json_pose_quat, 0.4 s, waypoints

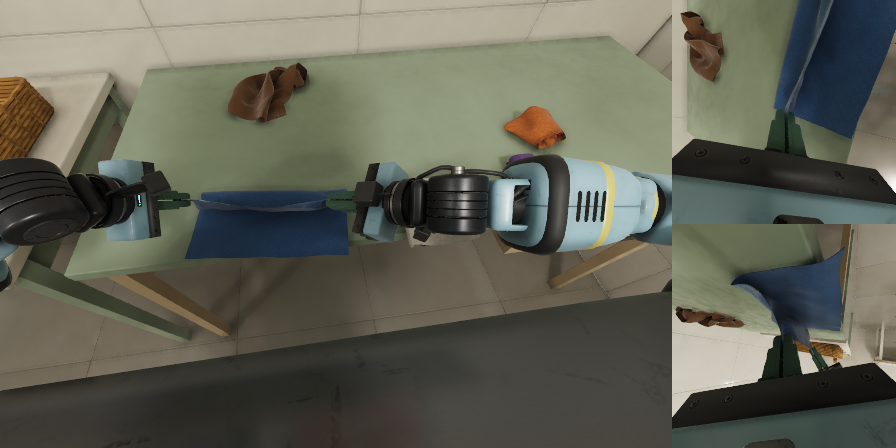R 474 -49 891, 52 66 -54, -85 38 -36, 2. L 521 224 885, 56 -28 -78, -79 7 -60, 2. Base. Head -8 58. Camera 187 -10 1282, 52 -7 -85, -14 -99 0
{"right": {"position": [0.474, -0.049, 0.891], "rotation": [0.465, -0.545, 0.688, 0.111], "gripper": 0.002}, "left": {"position": [0.521, 0.224, 0.885], "rotation": [0.133, -0.609, 0.719, -0.307], "gripper": 0.002}, "base": [0.000, 0.000, 0.000], "head": [-0.140, 1.014]}

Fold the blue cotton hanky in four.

{"right": {"position": [0.449, -0.046, 0.866], "rotation": [0.513, -0.573, 0.637, 0.050], "gripper": 0.000}, "left": {"position": [0.495, 0.227, 0.862], "rotation": [0.181, -0.586, 0.705, -0.355], "gripper": 0.000}, "head": [-0.139, 1.012]}
